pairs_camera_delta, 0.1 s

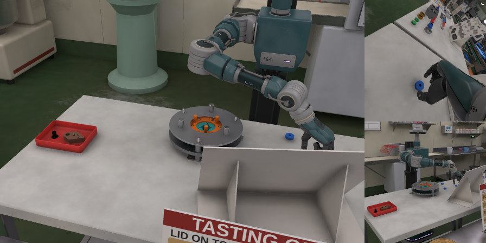R 420 104 1137, -2 85 52, 93 21 -30, 27, tips 15 18 124, 15 76 125, 6 44 74, -10 40 66, -21 39 60. Base. Camera 718, 2 -85 -52

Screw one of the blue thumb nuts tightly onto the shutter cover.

position x=+0 y=+11 z=+7 rotation rx=-0.1 ry=+2.5 rz=+1.4 grip=+1 thumb thumb_x=+0 thumb_y=+0 thumb_z=+0 index index_x=+0 index_y=+0 index_z=+0 middle middle_x=+0 middle_y=+0 middle_z=+0 ring ring_x=+0 ring_y=+0 ring_z=+0 little little_x=+1 little_y=+0 little_z=+0 | base forward=+0 left=+0 turn_left=+0.0
